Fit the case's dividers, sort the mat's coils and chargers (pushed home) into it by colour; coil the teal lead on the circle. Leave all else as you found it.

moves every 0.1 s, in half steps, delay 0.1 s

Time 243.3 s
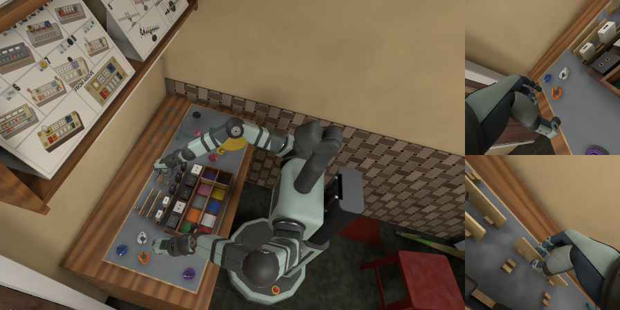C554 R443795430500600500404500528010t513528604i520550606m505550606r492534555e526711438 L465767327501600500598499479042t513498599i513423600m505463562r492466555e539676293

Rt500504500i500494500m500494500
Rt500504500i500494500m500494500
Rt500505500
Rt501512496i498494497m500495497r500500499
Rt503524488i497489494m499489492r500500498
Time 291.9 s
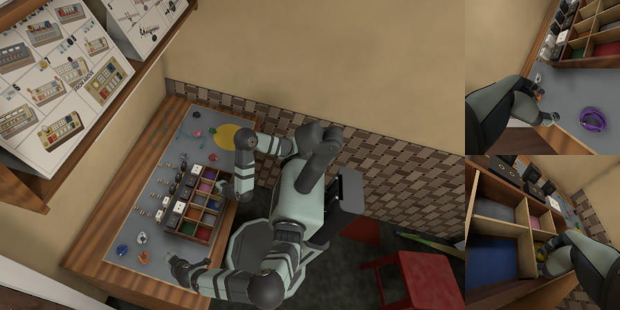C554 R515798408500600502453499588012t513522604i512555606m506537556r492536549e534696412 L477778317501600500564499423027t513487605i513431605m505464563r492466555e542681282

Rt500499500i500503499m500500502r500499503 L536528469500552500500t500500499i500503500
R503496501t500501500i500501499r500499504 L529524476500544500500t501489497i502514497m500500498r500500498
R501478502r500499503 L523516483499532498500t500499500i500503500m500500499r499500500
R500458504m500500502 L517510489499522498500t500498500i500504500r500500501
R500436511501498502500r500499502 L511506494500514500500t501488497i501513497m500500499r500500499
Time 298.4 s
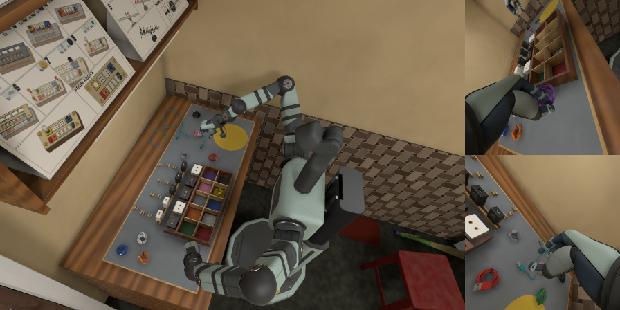C554 R495766469500600500402500521014t513521604i512558605m506536562r492533556e579692488 L492784332501600500528500404001t513472604i514454605m505463556r492465550e537683284

L520498627501492502500t502493498i501506498r500500499e456492564
L521498624503492501500t502492498i501507498m500499498
L522498626503492501500t502491497i501509497r500499498
L520498627500492500500t502490497i501510497m500500498
L522498626500492500500t502489496i501511496m500500498r500499498
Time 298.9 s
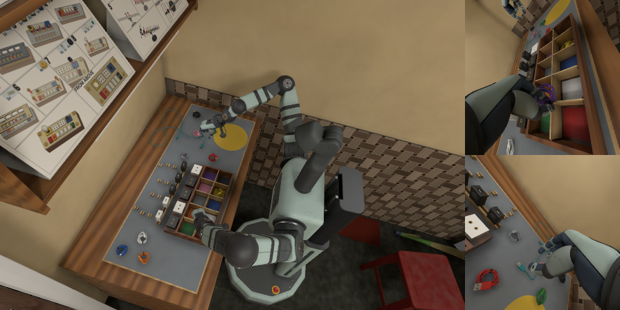C554 R495766469500600500402500521014t513521604i512558605m506536562r492533556e579692488 L496784367501600500536499407001t513472604i514454605m505462555r492465549e526680305

L521498624503492501500
L521500624503492501500i502510496
L521498623502492499500t501490497i501508497
L520498621502492499500t501491498i501507498
L519498613503492501500t501490497i501508497
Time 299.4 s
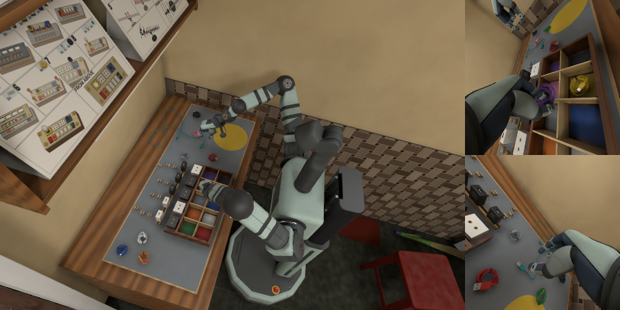C554 R495766470500600500402500521014t513521604i512558605m506536562r492533556e579692488 L501784402501600500543499409001t513472604i514454605m505463553r492464547e524679336

L517498596500492500500t502494498i501505498
L513498574500494500500t502495498i501504498m500500501r500500501
L510498556m500500502e503520537
L509500540503498501500t501495499r500501502e493522520
L505506524m500500502e487520511
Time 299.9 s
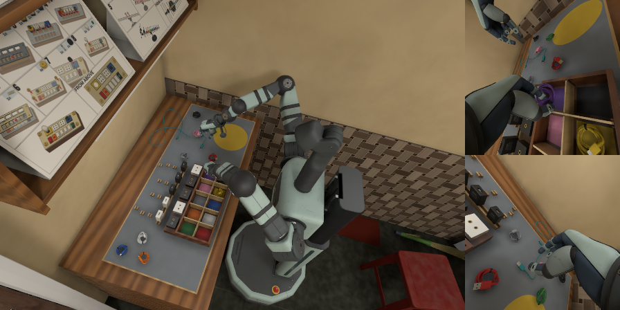C554 R495766470500600500402500521014t513521604i512558605m506536562r492533556e579692488 L504784425501600500547499412001t514472604i514454605m505463554r492464548e528683355

L502508510e488516507
L501506502e493510505
Le497506503
L501500497
hold
hold
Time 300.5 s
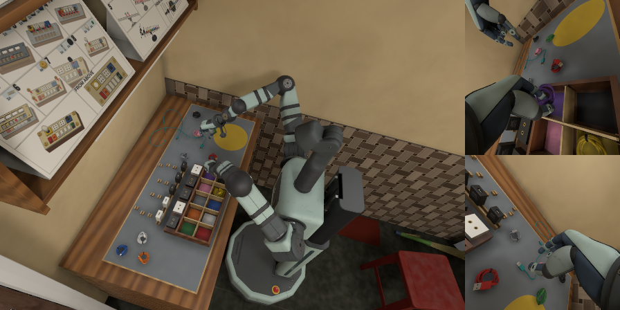C554 R495766470500600500402500521014t513521604i512558605m506536562r492533556e579692488 L504786427501600500548500412001t514472604i514454605m505463556r492465549e526686357

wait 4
L502498495
hold
hold
hold
L498512494498498501500e484516497
L495524493e471528496
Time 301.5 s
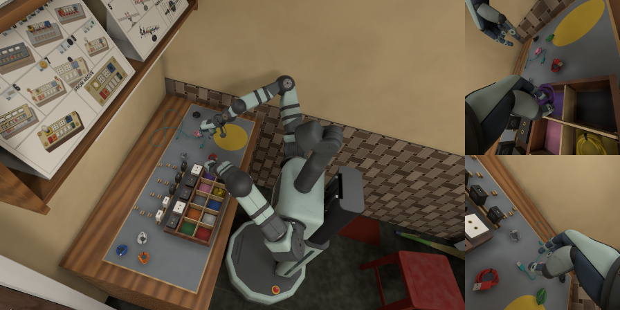C554 R495766470500600500402500521014t513521604i512558605m506536562r492533556e579692488 L504786427500600500548500412001t514472604i514454605m505463556r492465549e526686357

L495530498e475530503
L494530502501500502500e485528512
L498530505e488528513
L498528507e482530509
L499524503t499495498i500504499r500500501e480532503
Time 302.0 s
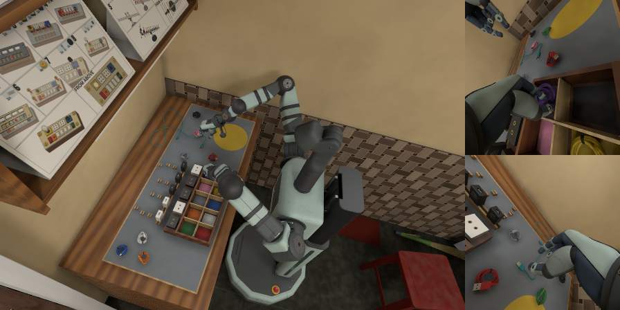C554 R495766470500600500402500521014t513521604i512558605m506536562r492533556e579692488 L503795427500600499548499412001t514472604i514454605m505463556r492465549e521693358

L499522498e483526500
L501512497e489518500
hold
hold
L502498499
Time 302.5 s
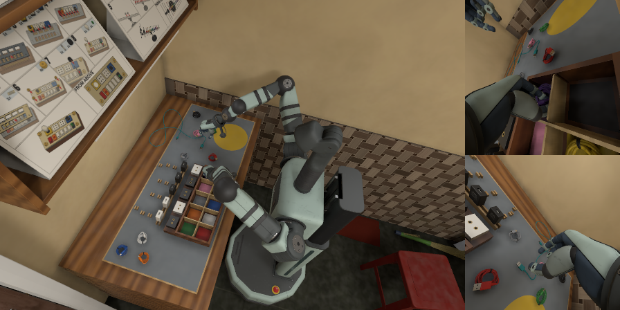C554 R495766470500600500402500521014t513521604i512558605m506536562r492533556e579692488 L503799428500600499548500412001t512472604i513453606m505463556r492465550e517698358

R503500501500498500500t500499500i500501500 Lt501496499
R505508519502490499500 Lt500499500i500501500
R511518545502480499500 Lt500501500i500499500
R518530577499466498500
R522540598499456498500 Lt500501500i500499500
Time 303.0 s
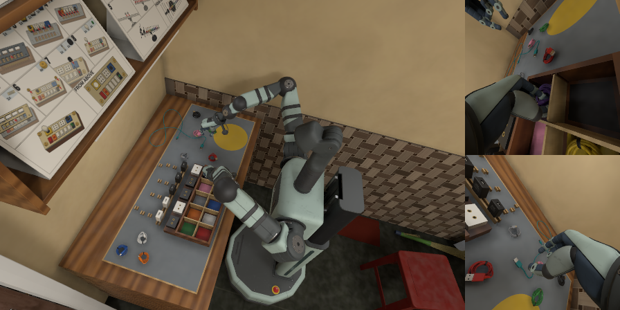C554 R496769477500600500400500510015t513520604i512559605m506536562r492533556e582696492 L502799428500600499548500412003t512473604i513452606m505463556r492465550e517699358

R524544609500450500500 Lt500501500i500499500
R522544605502450499500 Lt500503500i499497500
R519538591502456499500 Lt500507500i499492499m500500502r500501502
R516530575503464501500 Li499491499r500501503
R513522557503472501500 Li500493500r500501504
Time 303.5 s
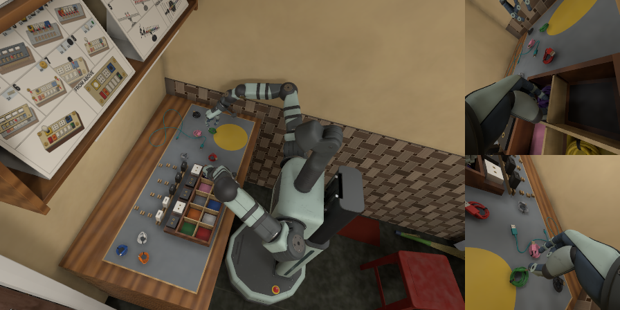C554 R502781504501600499406500467015t513520604i512559605m506536562r492533556e589709499 L502799428500600499548500412010t512478604i513448605m505463557r492465551e517699358

R512518543502478499500 L501496497t501502500m500500502
R509512529500486500500 L501480497t501502501r500500502
R504506518500490500500 L499458498m500500502
R505502509 L500436494500498500500m500500502r500500501
R503500503502498499500 L497426480500496500500t500499500
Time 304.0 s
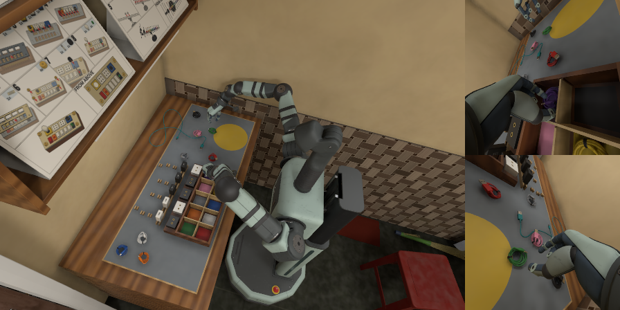C554 R503785514500600499412500452015t513520604i512559605m506536563r492533556e583711498 L502793428500600499548499413016t513481605i513442605m505463560r492466555e518696357

L481440443500486500500t500498500
R501498497500500500500 L463460403502478499500m500500501
L455472382502472499500
L453476377500470500500
L453478377498470501500m500501501
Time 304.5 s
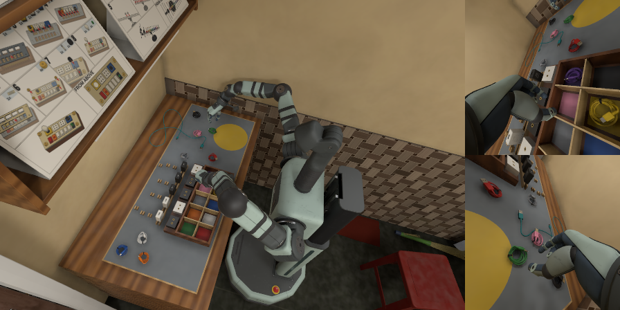C554 R503785514501600500412501452015t513520604i512559605m506536562r492533556e582711498 L494780406500600500564500423014t513479605i513442605m505463561r492466555e521683339

L453476377500470500500
L453476377500470500500e511490404
L453478375499470498500
L453478375499470498500
L453478375498470501500
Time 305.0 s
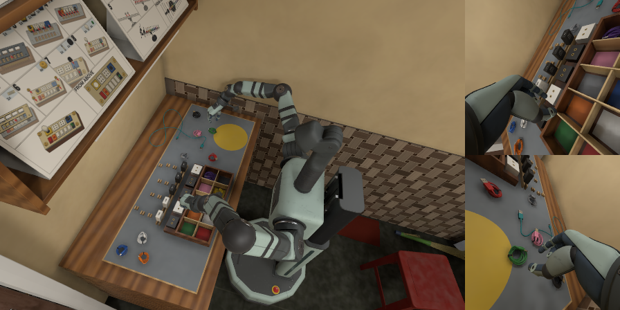C554 R504785515501600499412500452015t513520604i512559605m506536563r492533556e582711498 L481774372501600500583500444014t513479605i513442605m505464562r492466555e524679313

L455478376498470501500
L455476376500470500500
L454478378500470500500
L457480386500472500500
L465482408498478501500
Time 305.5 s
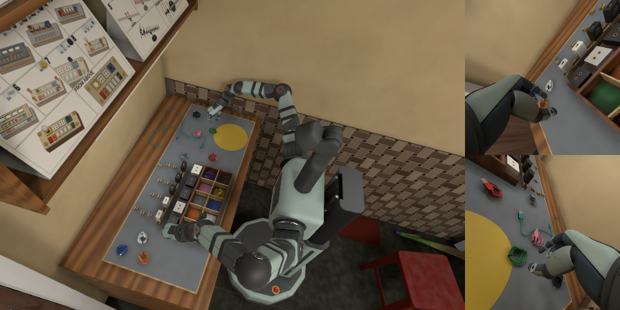C554 R504785515501600499412500452015t513520604i512559605m506536563r492533556e582711498 L469769339501600501595499470014t513479605i513442605m505464562r492466555e534680292

L478486436498484501500e510510475
L490494467
L498498490500498500500
hold
hold
hold
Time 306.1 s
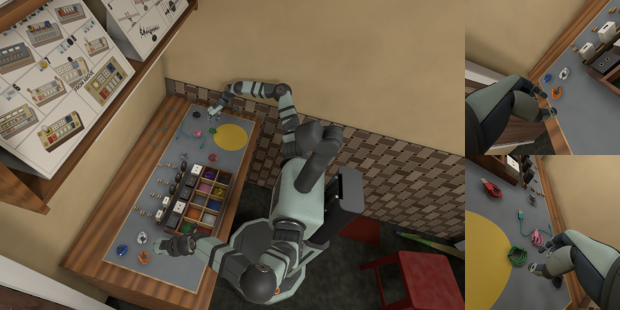C554 R504785515501600500412500452015t513520604i512559605m506536562r492533556e582711498 L465766327501600500598499479014t513479605i513442605m505464562r492466555e537682285

hold
R503496497
hold
R501496497
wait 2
R508520493501500502500
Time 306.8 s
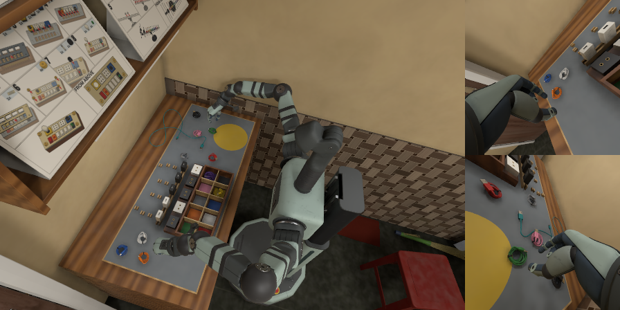C554 R504785514501600499412500452015t513520604i512559605m506536563r492533556e582711498 L465766327501600500598499479014t513479605i513442605m505464562r492466555e537682285

R514542486
R516550485501502502500
R512550487
R507544491e500528506
R503536497e495524504
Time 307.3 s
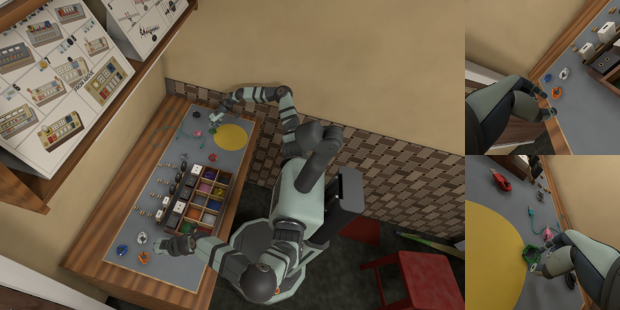C554 R506797512500600500412500452015t513520604i512559605m506536563r492533556e584715500 L465766327501600500598499479014t513479605i513442605m505464562r492466555e537682285

R504520499e494514502
Re496500500
hold
R501498497
hold
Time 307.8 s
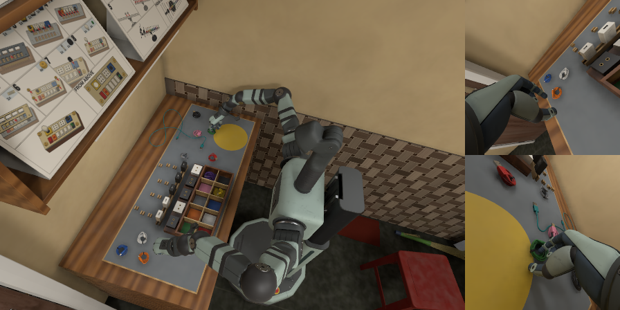C554 R506800511500600500412500452015t513520604i512559605m506536563r492533556e584718500 L465766327501600500598499479014t513479605i513442605m505464562r492466555e537682285

hold
Rt500504500i500497500
Rt500505500i500496500
Rt500505500i500496500
Rt500504500i500496500
Rt500504500i501496500
Rt500504500i501495500
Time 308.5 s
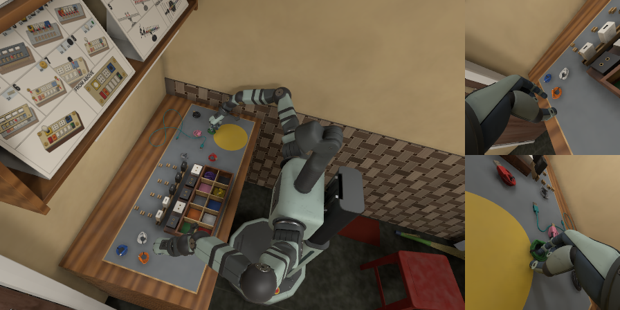C554 R506800511500600500412500452007t513526604i513555605m506536563r492533556e584718500 L465766327501600500598499479014t513479605i513442605m505464562r492466555e537682285

Rt500504500i501495500
Rt500504500i500495500
Rt500504500i500495500
Rt500502500i500499500
Rt500504498i501495498m500500499r500500499
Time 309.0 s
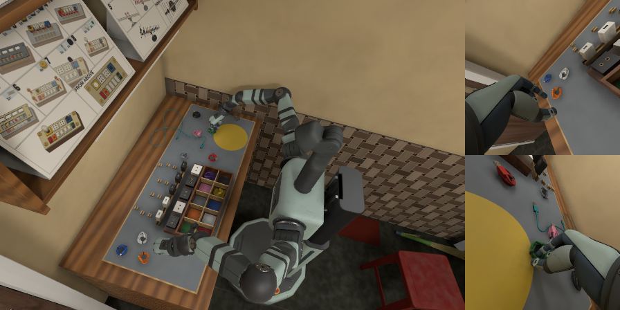C554 R506800511500600500412500452000t513530604i513549605m506536562r492534555e584718500 L465766327501600500598499479014t513479605i513442605m505464562r492466555e537682285

Rt501509497i502491497m500500497r500500498
Rt501510496i502490496r500500497
Rt501508497i501492497m500500497
Rt500504499i500496499m500500497r500500498
Rr500500498
Rm500500498r500500498
Rm500500498r500501498
hold
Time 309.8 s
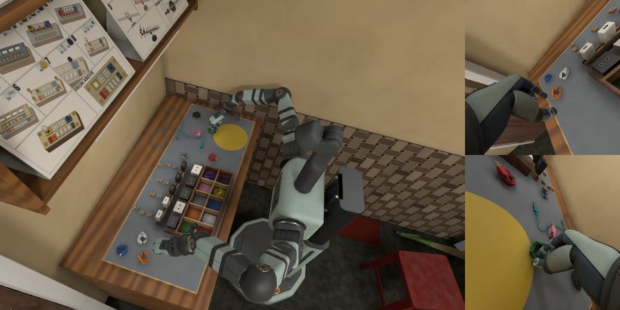C554 R506800511500600500412500452000t513530604i513548605m506537557r492534551e584718500 L465766327501600500598499479014t513479605i513442605m505464562r492466555e537682285

hold
R502484499
R502458499
R500434489
R498422473
R493432443
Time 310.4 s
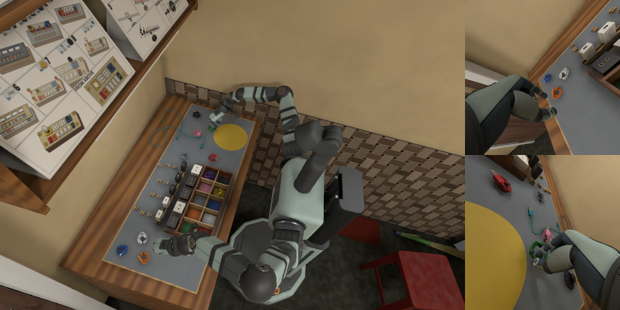C554 R506793511500600500412500452000t513530604i513548606m506537556r492535550e586715500 L465766327501600500598499479014t513479605i513442605m505464562r492466555e537682285

R488462406500500500500t501506498i501495498
R485486380e504494499
R482496372t501507498i501494498r500501499
R481498370t501507498i501493498m500501499
R482498368t501508497i501491497m500501498r500501498
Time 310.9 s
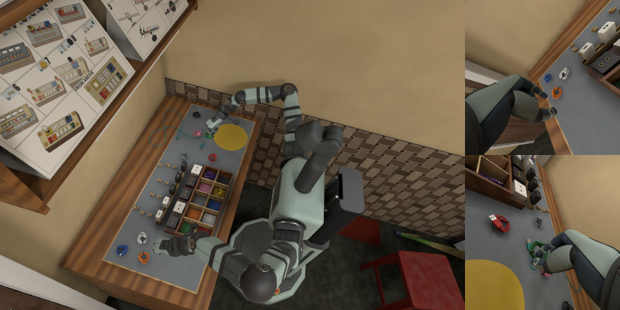C554 R502784486500600500412500452000t513531604i514548605m506537556r492535550e588710499 L465766327501600500598499479014t513479605i513442605m505464562r492466555e537682285

R484500367t501509497i501490496
R483498370t501510497i502489496m500500498r499501498
R483498370i502490496e425472464
R483498370
R483498370t501511496
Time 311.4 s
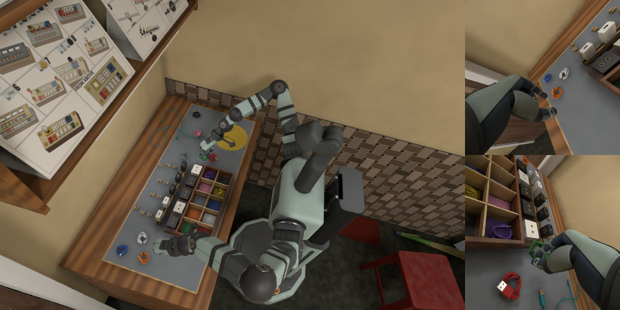C554 R497783450500600501412501453000t513531604i514547605m506538553r491536547e572701492 L465766327501600500598499479014t513479605i513442605m505464562r492466555e537682285

R482498368
R483500370t501507498i500494498
R485500371t501506498i500495498
R485498371498500501500t501504499i500496499m500500501r501499501e425490404
R484498372m500500502r501499502e434498399
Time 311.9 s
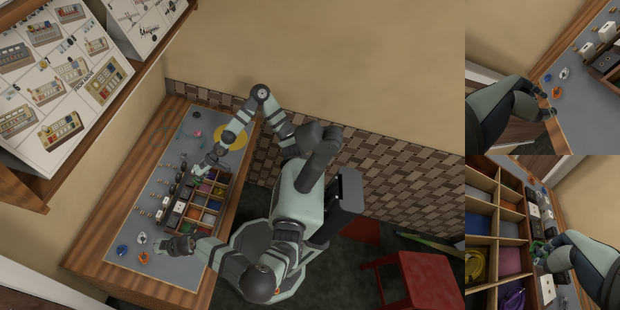C554 R492784415500600502412501453000t513531604i513548605m506537553r491537547e549693470 L465767327501600500598499479014t513479605i513442605m505464562r492466555e537682285

R484498372e442500392
R484498373e451504388
R486498383500500500500e463508396
R490498399
R491498420
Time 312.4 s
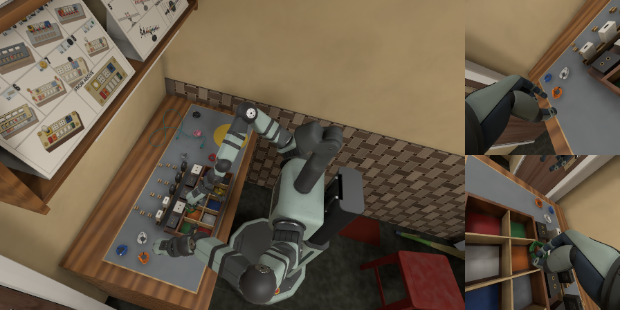C554 R487783380500600502412501453000t513531604i513548605m506537555r492536549e535693440 L465767327501600500598499479014t513479605i513442605m505464562r492466555e537682285

R493500441
R496502461
R500508478
R501510491
R501508497
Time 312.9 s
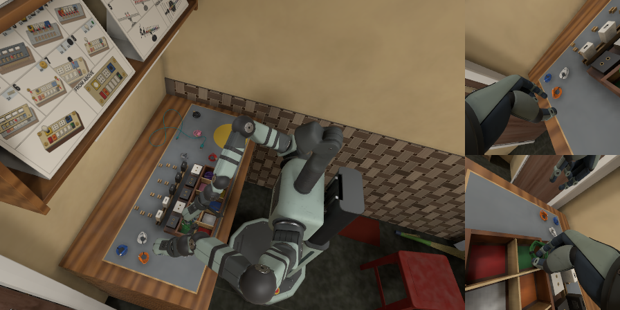C554 R485784364500600502412501453000t513531604i513548605m506537555r492536549e532695426 L465767327501600500598499479014t513479605i513442605m505464562r492466555e537682285

R502504499
hold
hold
R501498504
hold
hold
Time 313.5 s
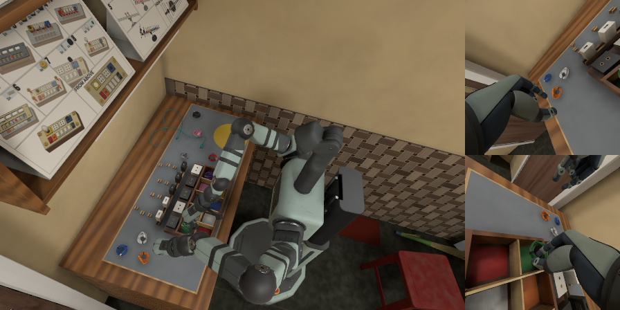C554 R485786364500600502412501453000t513531604i513548605m506537555r492536549e532696425 L465767327501600500598499479014t513479605i513442605m505464562r492466555e537682285

hold
hold
hold
R503498503
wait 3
R503514503
R503528503497498499500
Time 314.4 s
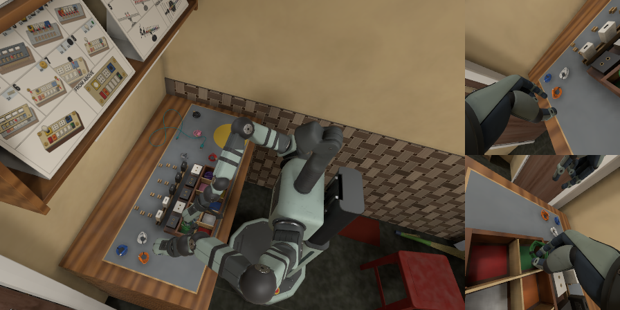C554 R485786364500600502412501453000t513531604i513548605m506537555r492536549e532696426 L465767327501600500598499479014t513479605i513442605m505464562r492466555e537682285

R501532502
R496530501
R495528498
R494526496
R497526499
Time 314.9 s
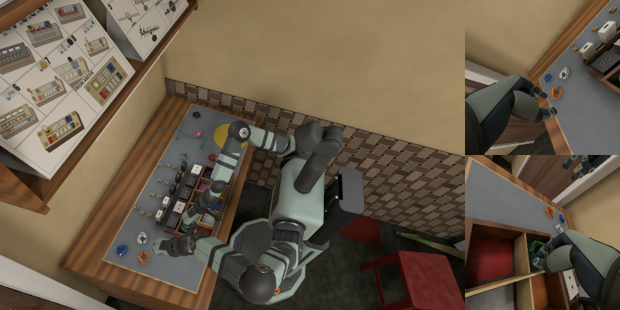C554 R484794364500600501412501452000t513531604i513548605m506537555r492536549e529702425 L465767327501600500598499479014t513479605i513442605m505464562r492466555e537682285

R500522500
R503512501
hold
Rt501505498i501494498m500500501
Rt500506498i501493498
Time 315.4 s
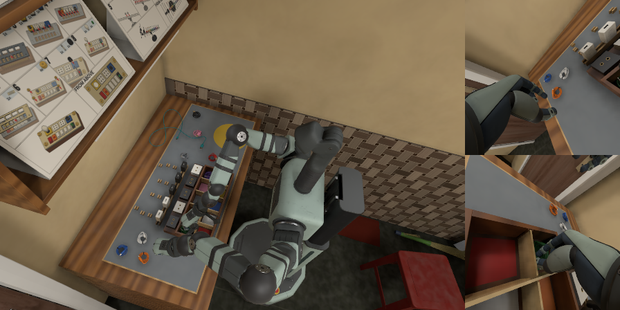C554 R483799364500600501412501452000t513531604i513548605m506537555r492536549e527705424 L465767327501600500598499479014t513479605i513442605m505464562r492466555e537682285

Rt501505498i501494498m499500500 L498500501500502500500t500501500i500499500
Rt500502500i500498500m500500499 L480512499500518500500
Rt500499500i500501500 L460526496500538500500
L446538493500552500500
Rt500499500i500501500 L437544492500558500500
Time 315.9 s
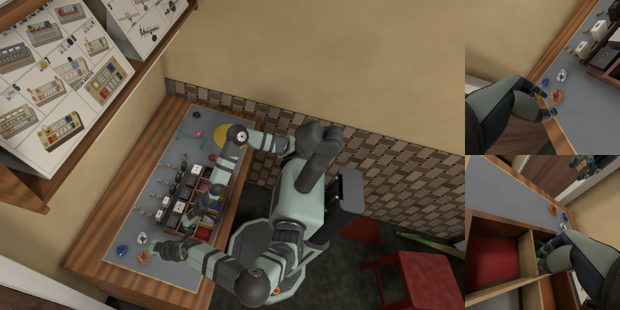C554 R483799364500600501412501452001t513530604i513549606m506537555r492536549e527705424 L458771326501600500592499460015t513480605i513441605m505464562r492466555e534686284

Rt500499500i500501500 L435544492501560502500
Rt500497500i499503500 L440542495501560502500
Rt500492500i499508499m500500502r500499502 L451536495501550502500
Rt500491500i499509499m500499504r500499504 L460528496501540502500
R503498501t500494500i500506500m499500504r500499504 L471518498501528502500
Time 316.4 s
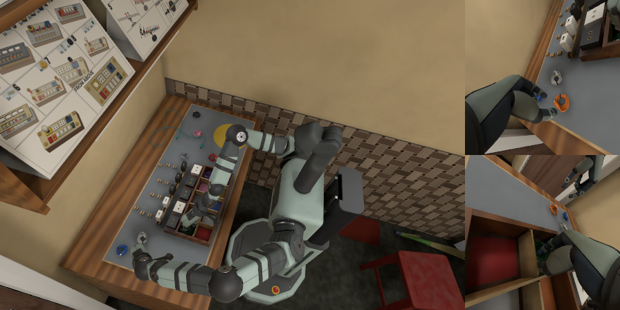C554 R483799364500600501412501452008t512525604i513554605m506537556r492535550e527705424 L442783324501600500560499420015t513480605i513441605m505464562r492466555e518700288

R503494501i500502500m499501503r500499504 L482512498500518500500
R502478499m499501503 L492504501500510500500
R500460500m500500502 L496502501500506500500
R500438506r500500501e514470514
R503426520500504500500m500500501e521460526
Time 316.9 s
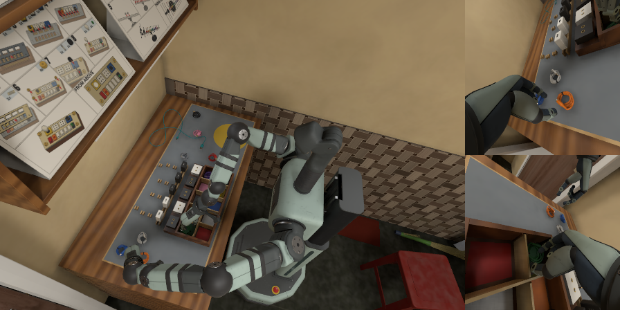C554 R483793364500600501412501452014t512521604i513558605m505537560r492534555e529702424 L438785323501600500548499412015t513480605i513441605m505464562r492466555e513707292

R510438560500512500500m500500501e523458549
R515458601501518502500
R514472623500522500500m500500501
R515476631500524500500
R515476631500526500500
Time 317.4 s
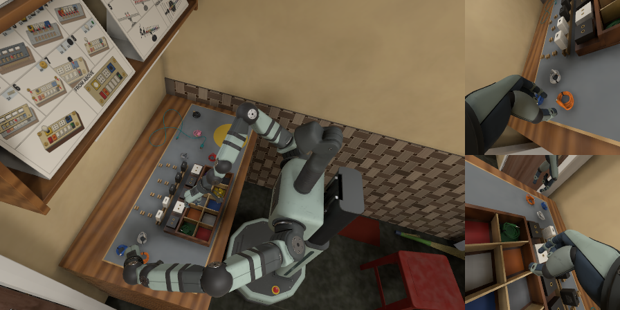C554 R485780386500600501406500466014t512521604i513558605m505537562r492534555e536691441 L438785323501600500548499412015t513480605i513441605m505464562r492466555e512707292

R517476630500526500500
R518476632500524500500e555494590
R518476632500524500500e561500588
R518478632502526499500e564502579
R517476630502526499500
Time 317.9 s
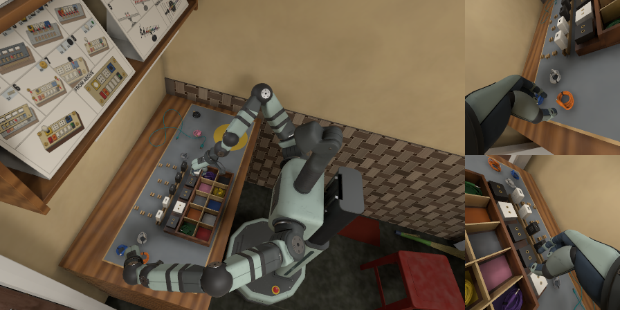C554 R490774422500600500401500489014t512521604i513558605m505537562r492534555e551687466 L438785323501600500548499412015t513480605i513441605m505464562r492466555e512707292

R515476631500526500500
R517476630500526500500
R517478630502524499500
R515478620502522499500
R513482596500518500500e544524532
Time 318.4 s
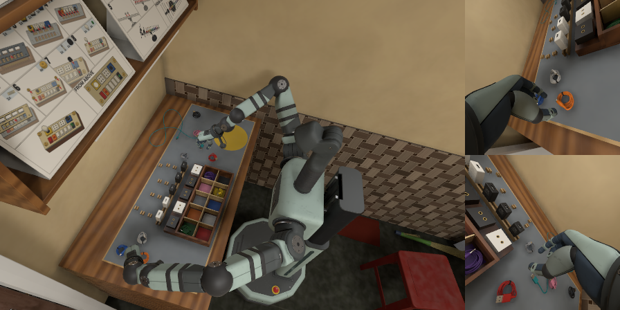C554 R494768458500600500401500513014t512521604i513558605m505537562r492534555e571690484 L438785323501600500548499412015t513480605i513441605m505464562r492466555e512707292

R510488565500514500500e527520522
R506494534
hold
hold
hold
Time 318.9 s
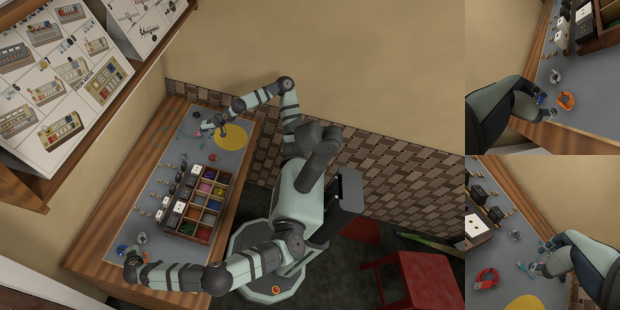C554 R495766470500600499402500521014t512521604i513558605m505537562r492534555e579694489 L438785323501600500548499412015t513480605i513441605m505464562r492466555e512708292

R502498499
hold
L503498501
L503498503
hold
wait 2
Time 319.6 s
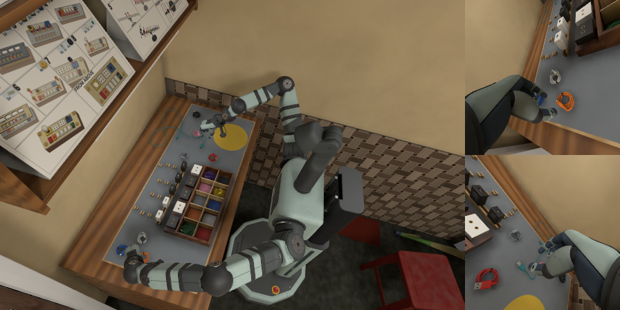C554 R495766470500600500402500521014t512521604i513558605m505537562r492534555e579694489 L438785324501600500548499412015t513480605i513441605m505464562r492466555e512707292

L511522500
L519544504
L519554504
L517552504
L511544502
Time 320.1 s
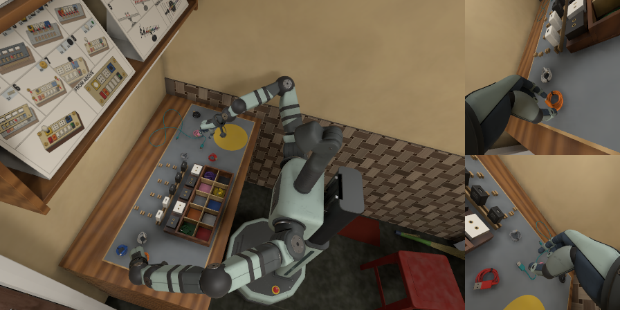C554 R495766469500600500402500521014t512521604i513558605m505537562r492534555e579694489 L441795324501600500548499412015t513480605i513441605m505464562r492466555e512710291

L504536500
L502520499
L503506501
hold
hold
Lt500497500i500502500
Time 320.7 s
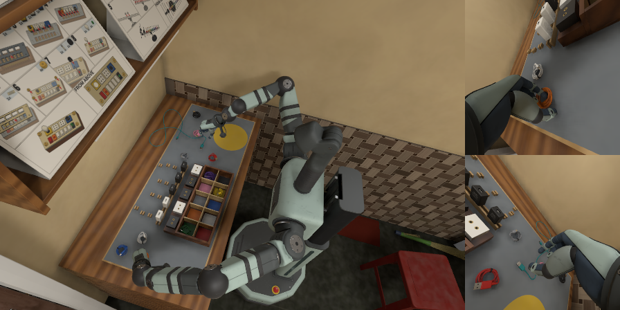C554 R495766470500600500402500521014t512521604i513558605m505537562r492534555e579694489 L442801325501600500548499412015t513480605i513441605m505464562r492466555e510714292

Lt500494500i500505500
Lt500494500i500505500
Lt500494500i500505500
Lt500499500i500504500
Lt500495498i500505498
Lt500491497i501509497m500500498r500500498
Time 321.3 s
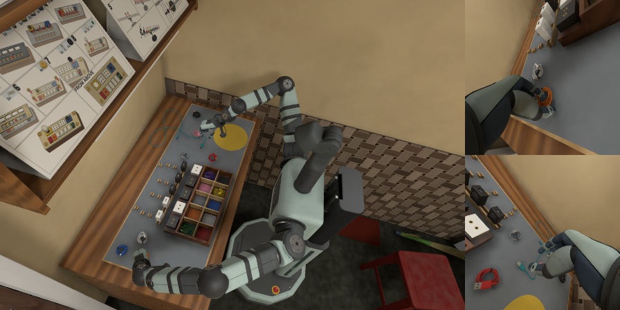C554 R495766470500600500402500521014t512521604i513558605m505537562r492534555e579694489 L442801325501600500548499412008t513476605i513446606m505464562r492466555e510714292

Lm500500497
Lt500490498i501508498r500500497
Lt501492498i501506498m500500497
Lt501494499i501505499m500500497r500500498
Lr500500498
Lm500500498
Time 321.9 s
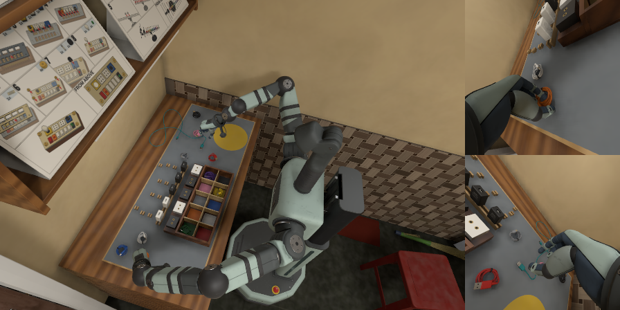C554 R495766469500600500402500521014t512521604i513558605m505537562r492534555e579694489 L442801325501600500548499412007t513475605i513446605m506464558r492466552e510714292

Lr500499498
hold
hold
L502494499
L502470499
L505444502
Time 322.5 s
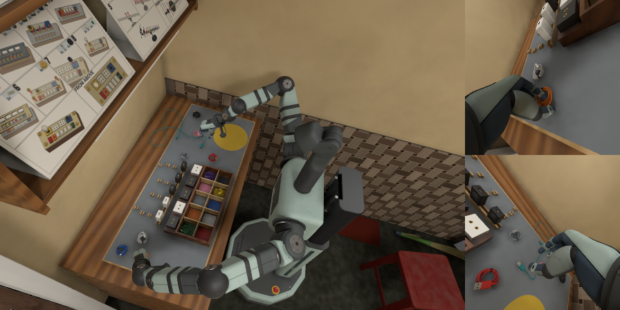C554 R495766469500600500402500521014t512521604i513558605m505537562r492534555e579694489 L442800325501600500548499412007t513475605i513446605m506464556r492465549e510714292

L516426513
L530422529
L558446557i501506498e529446493
L582478582
L593494593
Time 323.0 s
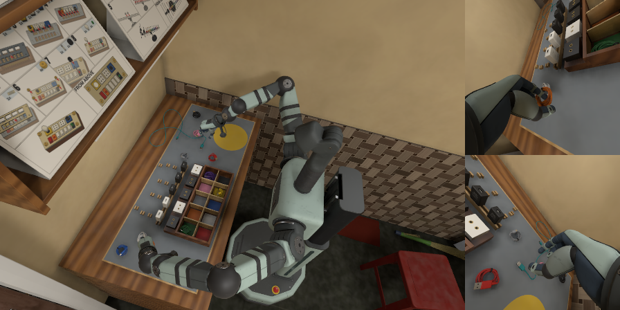C554 R495766470500600500402500521014t512521604i513558605m505537562r492534555e579693489 L451784334501600500548500412007t513475605i513446605m506464556r492465549e517701290

L596498594498500501500t501492498i501507498m500499499
L596498596t501491497i501508498r500499499
L595498592501500502500t501490497i501509498m500499498
L585498583t501489497i501510497r500499498
L574500571t501489497i501512497m500500498
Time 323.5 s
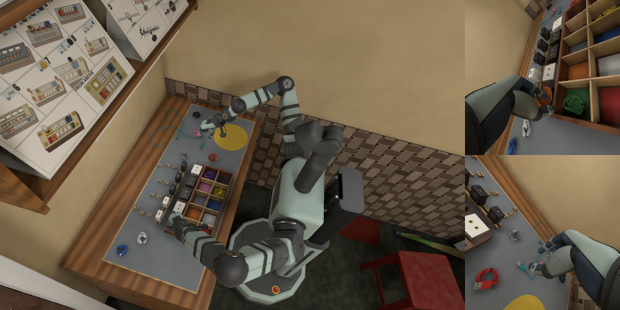C554 R495766470500600500402500521014t512521604i513558605m505537562r492534555e579693489 L476784360500600500548500413007t513474604i513446605m506462555r492464549e521690295

L557500555
L543500541t501491497i502510497e494494528
L530502527i502509497e493500520
L519506516t500495499i501505499e492504514
L509506507m500500501r500501501
